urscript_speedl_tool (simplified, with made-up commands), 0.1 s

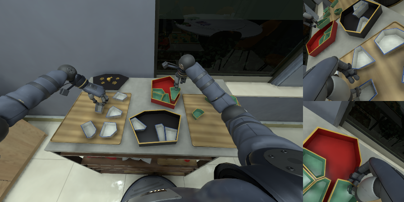R 161 482 535, -4 97 -22, 17 22 96, 0, tips 15 40 124, 23 53 125, 7 53 125, -10 42 56, -22 42 51. L -305 498 416, -12 99 -1, -99 -12 -5, 14, tips 15 -32 124, 24 -61 125, 7 -62 125, -10 -41 66, -21 -39 60. Base. Head -16 49. Camera 1370, 0 75 66, 100 0 0

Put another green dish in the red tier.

right: speedl(in_tool([0.000, 0.007, 0.021, 0.10, 0.06, -0.06]), a=5)
right: rq_move(255)
right: set_thumb([0.000, 0.000, 0.000])
right: set_index([0.000, 0.000, 0.000])
right: set_middle([0.000, 0.000, 0.000])
right: set_ring([0.004, 0.011, -0.007])
right: set_little([0.000, 0.000, 0.000])
left: speedl(in_tool([0.004, -0.001, 0.011, 0.00, 0.00, 0.00]), a=5)
left: rq_move(218)
left: set_thumb([0.000, 0.000, 0.000])
left: set_index([0.000, 0.000, 0.000])
left: set_middle([0.000, 0.000, 0.000])
left: set_ring([0.000, 0.000, 0.000])
left: set_little([0.000, 0.000, 0.000])
set_base([0.000, 0.000, 0.00])
set_head([0.00, 0.00])
